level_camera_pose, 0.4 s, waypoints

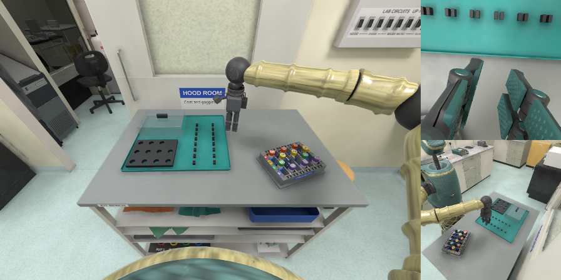R 95 419 575, 0 100 0, 22 0 98, 29. Head 11 42. Camera 554, 0 66 75, 100 0 0
R524605394500600500522500598029 E500500

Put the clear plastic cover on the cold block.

R490603408500600501513500599029
